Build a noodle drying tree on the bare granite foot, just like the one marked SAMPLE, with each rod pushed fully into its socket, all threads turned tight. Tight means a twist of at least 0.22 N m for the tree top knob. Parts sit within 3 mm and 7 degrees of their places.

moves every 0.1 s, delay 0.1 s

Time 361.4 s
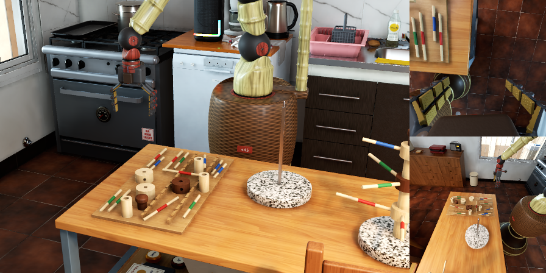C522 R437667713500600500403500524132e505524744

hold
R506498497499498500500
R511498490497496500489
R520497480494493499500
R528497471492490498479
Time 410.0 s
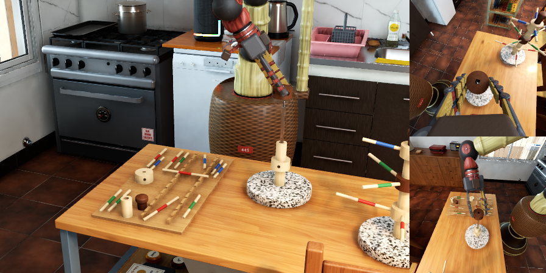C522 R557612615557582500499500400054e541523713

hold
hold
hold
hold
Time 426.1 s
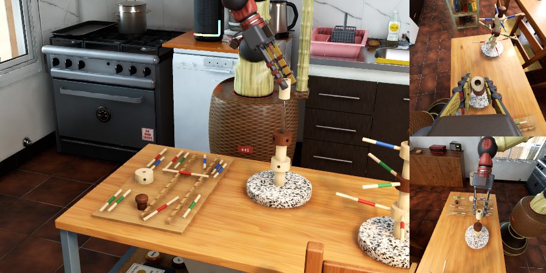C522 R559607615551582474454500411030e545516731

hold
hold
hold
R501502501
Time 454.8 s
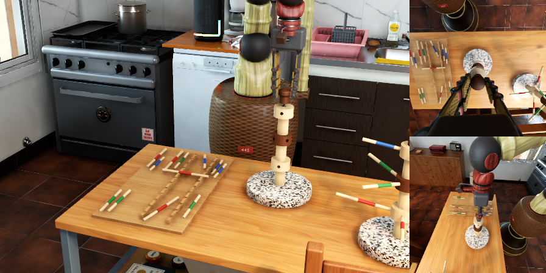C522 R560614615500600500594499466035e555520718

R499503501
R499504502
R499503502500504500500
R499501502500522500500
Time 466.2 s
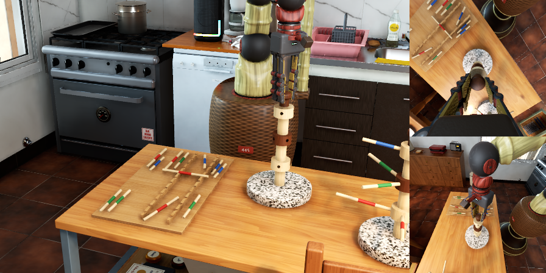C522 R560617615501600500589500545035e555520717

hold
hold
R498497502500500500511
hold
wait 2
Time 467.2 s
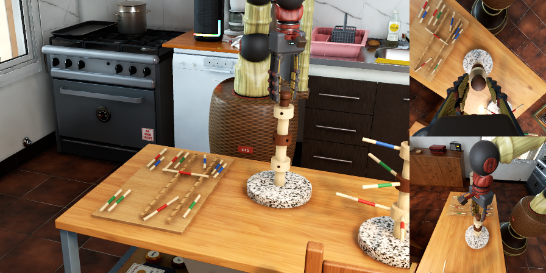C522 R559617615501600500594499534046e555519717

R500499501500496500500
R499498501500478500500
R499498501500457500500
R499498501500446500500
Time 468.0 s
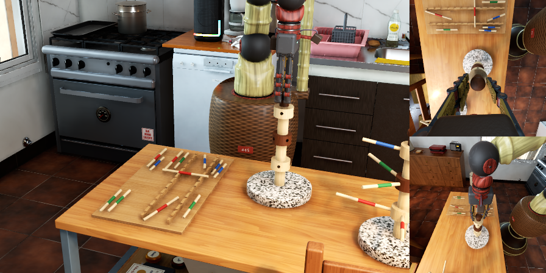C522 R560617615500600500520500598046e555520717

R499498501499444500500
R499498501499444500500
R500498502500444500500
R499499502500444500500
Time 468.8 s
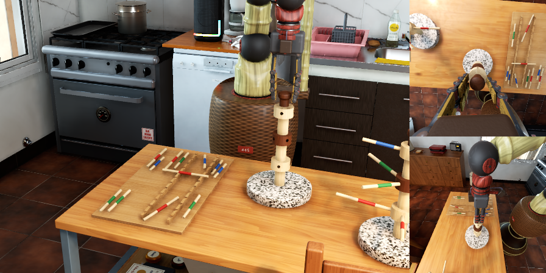C522 R560617615501600500401501516046e555520717

R499498502499444500500
R499498502500444500500
R499499501500444500500
R500499501500444500500
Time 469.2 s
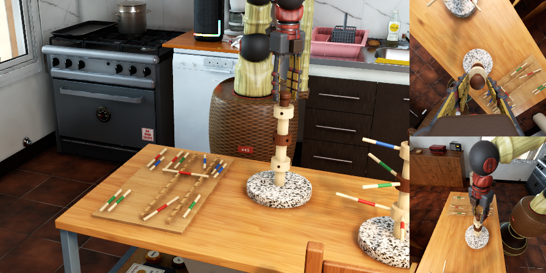C522 R560617615501600500420501440046e555519717

R499498501499444500500
R499498502499444500500
R499498502500444500500
R500498502500444500500
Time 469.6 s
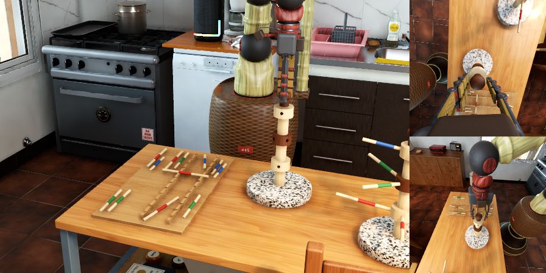C522 R560617615501600500488500401046e555519717

R500498501500444500500
R499498501499444500500
R499498501499444500500
R499498502500444500500
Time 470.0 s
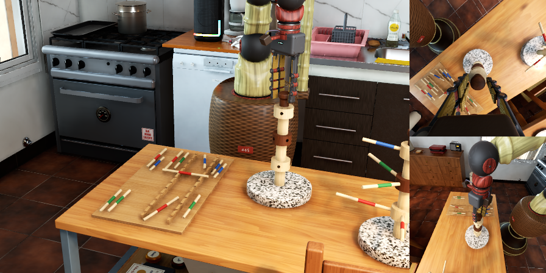C522 R560617615501600500564500423046e555520717

R499499502500448500500
R500499501500466500500
hold
hold
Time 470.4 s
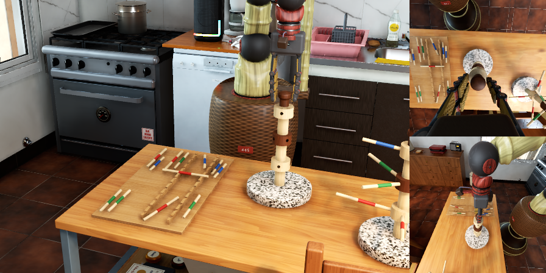C522 R560617615500600500596500473046e555520717

hold
R499498502499500500460
R499498501499500500460
R499498501500500500460
hold
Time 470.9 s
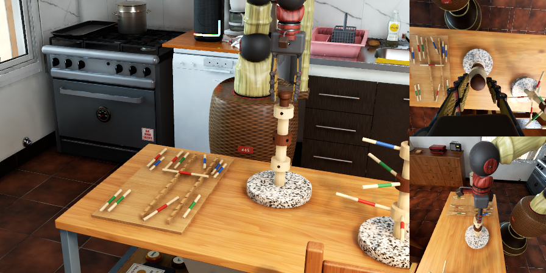C522 R560617615500600500596500473046e555519717

hold
R500498502500500500460
R500498502500500500462
hold
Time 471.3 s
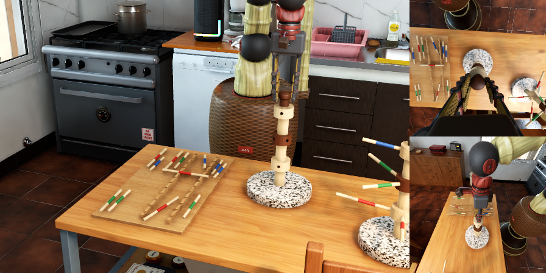C522 R560617615500600500596500473036e555520717

hold
hold
R499498502500512499500
R499498502500534499500
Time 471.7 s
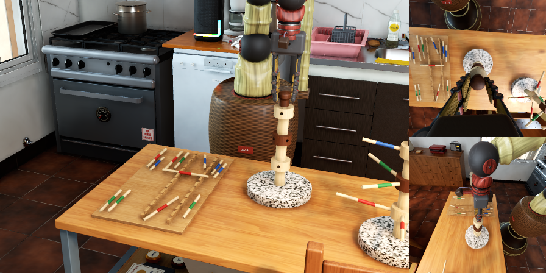C522 R560617615500600500596500473035e555520717

R499498502500550500500
R500498502500556500500
R500498502500556500500
R500498502500556500500
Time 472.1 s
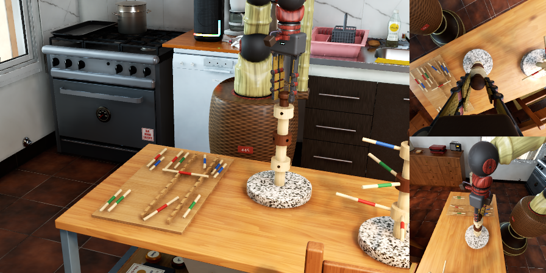C522 R560617615500600500571500430035e555520717

R500498502500556500500
R500498502500556500500
R500498501500556500500
R500498501500556500500
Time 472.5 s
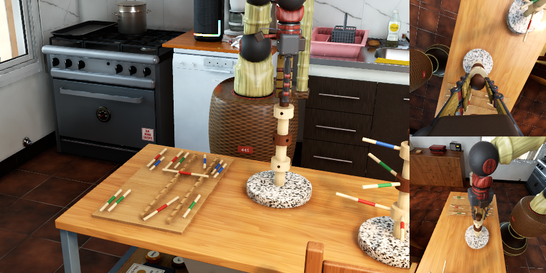C522 R560617615500600500488500401035e555520717

R500498501499556500500
R500498501499556500500
R500498501499556500500
R500498501500556500500
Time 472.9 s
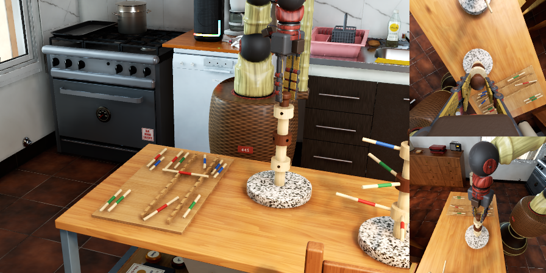C522 R560617615500600500427501432035e555520717

R500498500500557500500
R500497500499557500500
R499497500499556500500
R499497500499556500500
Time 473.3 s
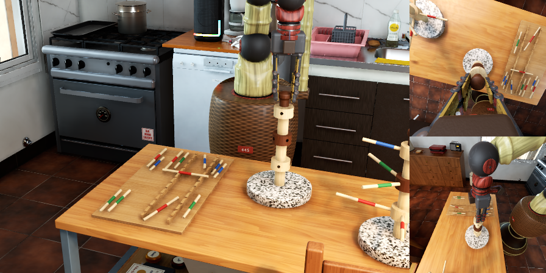C522 R560617615501600501401501517035e555520716

R499497500500556500500
R499497500500556500500
R499497501500556500500
R499497501500556500500
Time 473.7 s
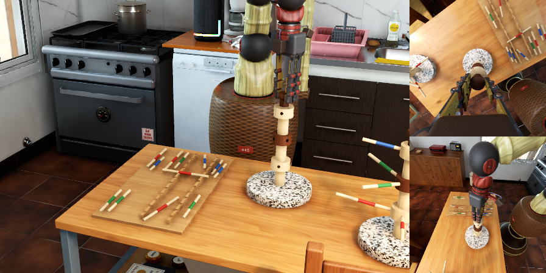C522 R560617615501600500436500577035e555520716

R499497501500556500500
R498497501500556500500
R498497501500556500500e500505495
R498497501500557500500
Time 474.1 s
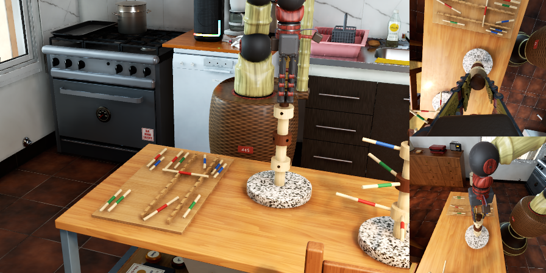C522 R560617615501600500521500598035e555519717

R498497501500557500500
R499497502500556500500
R499497502500544500500
R499497502501523500500
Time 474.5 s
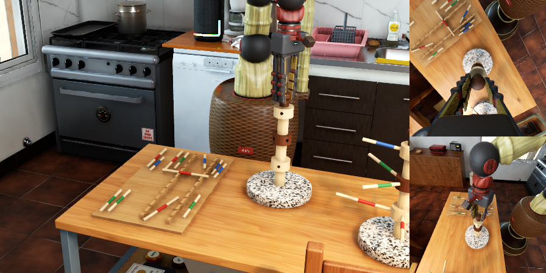C522 R560617615501600500585500552035e555520717

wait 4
R499497502500500500511
hold
hold
hold
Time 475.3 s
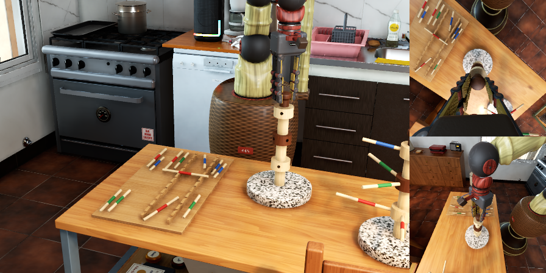C522 R560617615500600500594500534035e555520717

hold
hold
hold
hold
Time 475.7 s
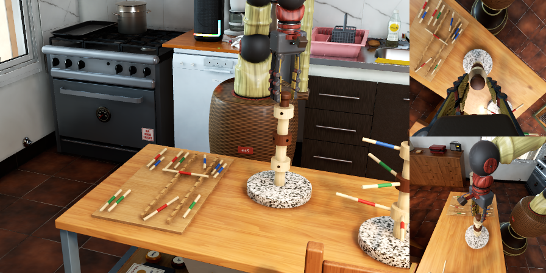C522 R560616615500600500594500534046e555520717

R499499501500487500500
R499498502500466500500
R499498502500450500500
R499498502499445499500
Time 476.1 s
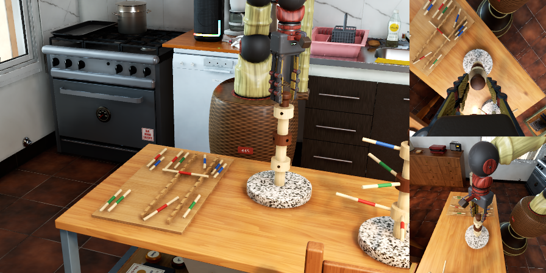C522 R560617615500600500585500553046e555520717

R499498501500444499500
R499498501500444500500
R499499501500443500500
R499499502500444500500
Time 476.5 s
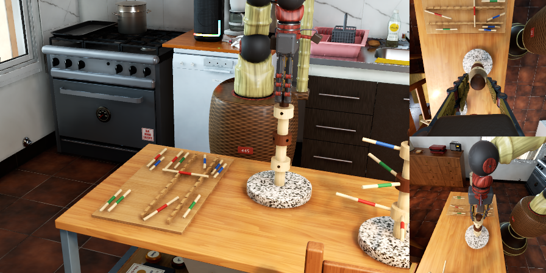C522 R560617615501600500521500598046e555520717

R499498502500444500500
R499498502499444500500
R499498501499444500500
R499498501500444500500
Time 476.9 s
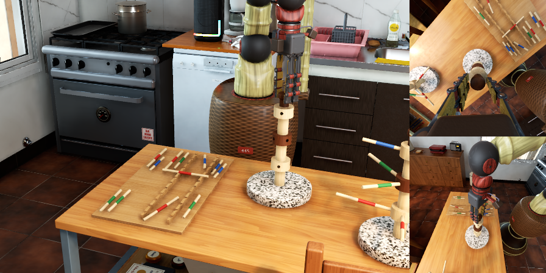C522 R560617615501600500443500582046e555520717

R500498501500444500500
R500499501500444500500
R499498502500444500500
R499498502500443500500
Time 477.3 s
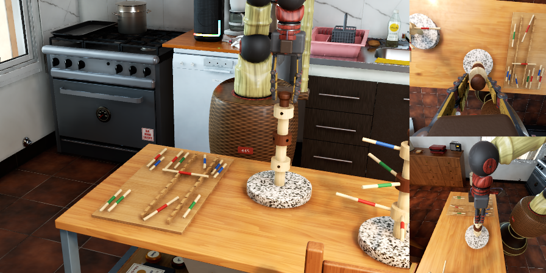C522 R560617615501600500401501516046e555520717

R499498502500444500500
R499499501499444500500
R499498501499444500500
R499498502500444500500
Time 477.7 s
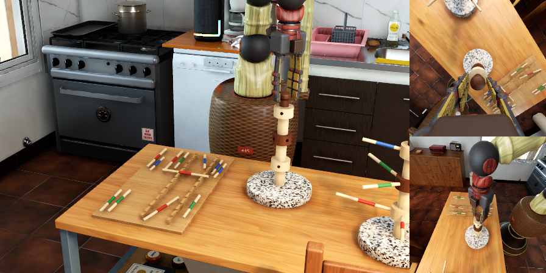C522 R560617615501600500420501439046e555520717

R499498502500444500500
R499499501500444500500
R499498501499444500500
R500498501499444500500
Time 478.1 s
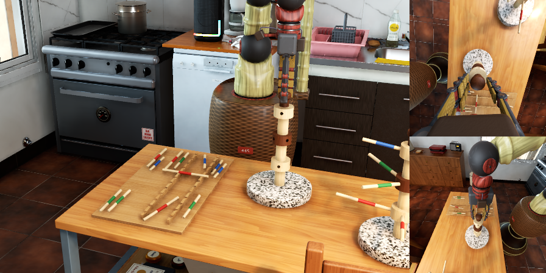C522 R560617615501600500479500402046e555520717

R500498502500444500500
R499498502500443500500
R499498501500443500500
R499498501499444500500
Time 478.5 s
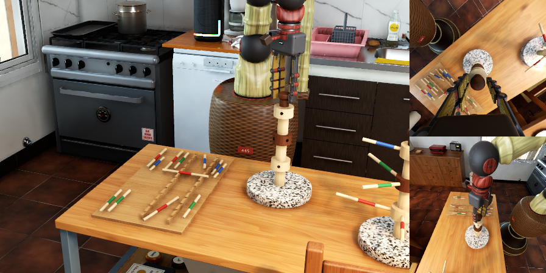C522 R560617615501600500565500424046e555520717

R499499501499456500500
R499498501500478500500
R499498501500494500500
hold
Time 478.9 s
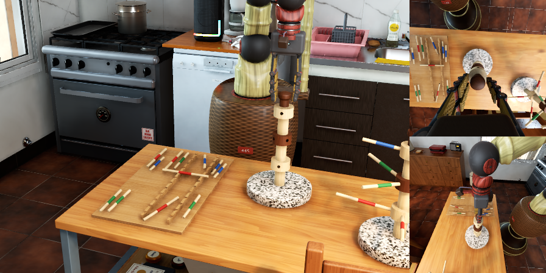C522 R560617615500600500596500474046e555520717

hold
R500498502500500500460
R500498502500500500460
R499498501500500500460
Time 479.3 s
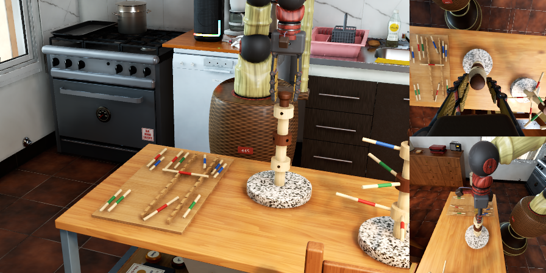C522 R560617615500600500597500474046e555520717

hold
R499499501500500500460
hold
hold
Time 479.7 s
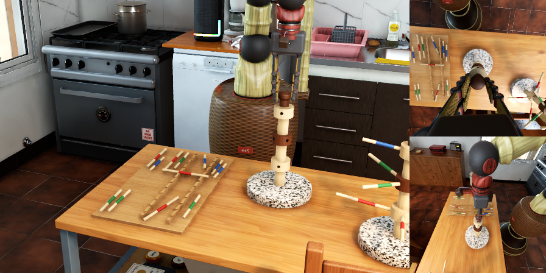C522 R560617615500600500597500474036e555520716

hold
R500499501500504500500
R500499501500523500500
R500499501500543500500
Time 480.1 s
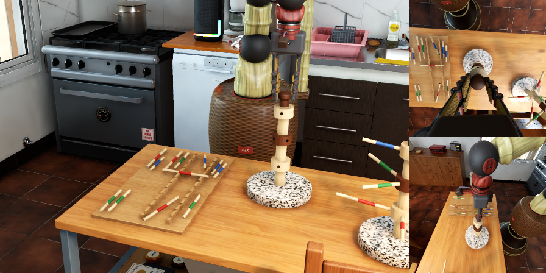C522 R560617615500600500595500469035e555520716

R500499501500554500500
R500499501500557500500
R500499501500557500500
R500499501500557500500
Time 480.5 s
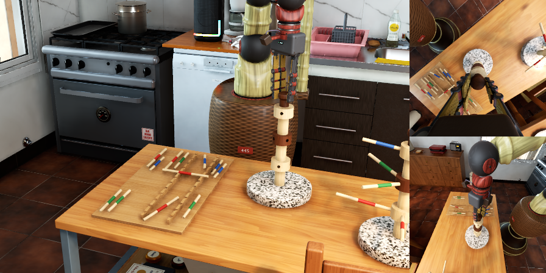C522 R560617615500600500548500412035e555520716

R500499501500557500500
R501499501500557500500
R501498500500557500500
R501498500499557499500
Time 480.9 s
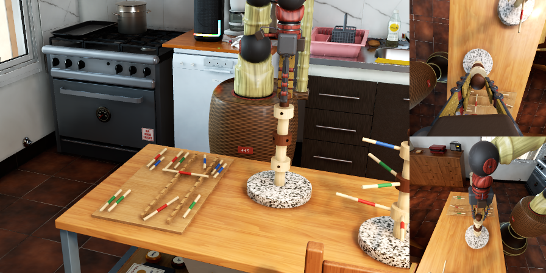C522 R560617615500600500479500402035e555520716

R500498500499556499500
R500498500499556499500
R500498500500557500500
R500498499500557500500
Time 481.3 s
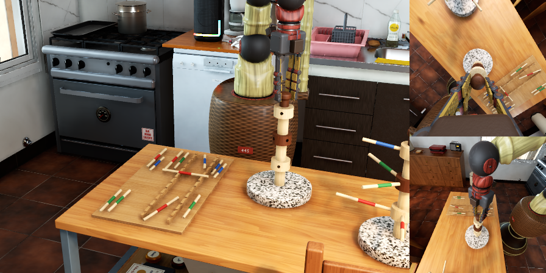C522 R560617615500600500410501456035e555520716

R500498499499557500500
R500498499499557500500
R500498499499557500500
R499498499499557500500
